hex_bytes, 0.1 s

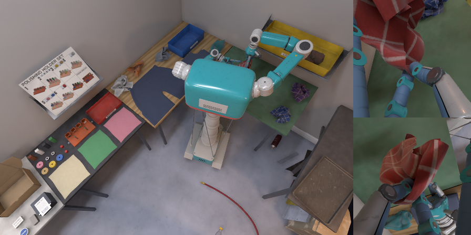R 456 1158 1062, 1 100 0, -94 1 33, 0, tips 0 -6 125, 83 0 119, 0 7 128, -85 0 118. L 397 1331 1135, 81 31 -49, -47 -15 -87, 0, tips 0 4 125, 81 0 120, 0 -4 127, -80 0 120. Base. Camera 2350, -7 89 45, 100 8 0

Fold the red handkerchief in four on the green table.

8157AF8327FF800855FFF8008008008008008008008008008008008008288017C281A74B821FFF800800800800800800800800800800800800800800800
